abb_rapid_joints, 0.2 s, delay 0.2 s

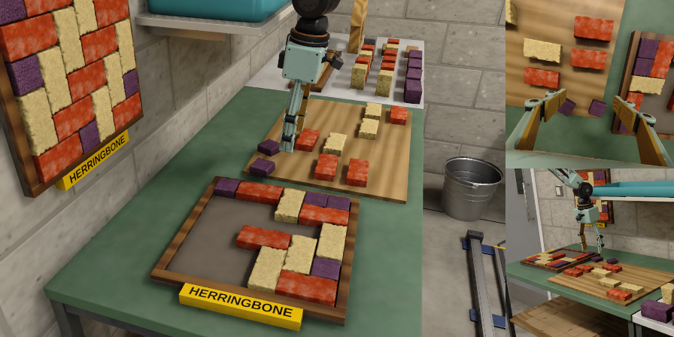R joints 11 37 98 3 40 -15, 843 -141 114, 10 2 -99, -4 100 2, 119. Torso joints 29. Base. Camera 621 846 622, 27 -81 -52, -95 -32 1
MoveAbsJ [10.7,37.0,97.6,3.3,40.0,-15.1], vmax, fine, tool0;
g_MoveTo 119.4;
Set_torso [28.7];
Set_base [0.0,0.0,0.0];

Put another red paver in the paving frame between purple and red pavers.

MoveAbsJ [17.2,38.7,94.5,2.4,42.4,-19.8], vmax, fine, tool0;
